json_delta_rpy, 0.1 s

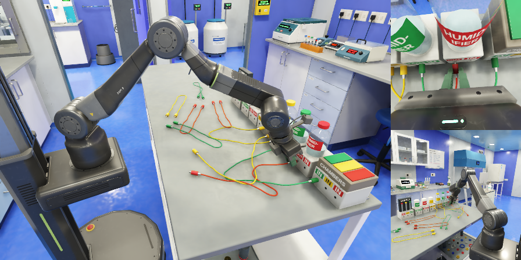R 683 -409 38, 45 -8 -89, -19 -98 -1, 13. Base. Camera 125 -812 547, 37 77 -53, 90 -44 -2

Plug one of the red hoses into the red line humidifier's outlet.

{"arm": {"position": {"x": 2.5, "y": -0.4, "z": 0.6}, "rotation": {"roll": -0.2, "pitch": -0.2, "yaw": -0.2}, "grip": 0.00}}
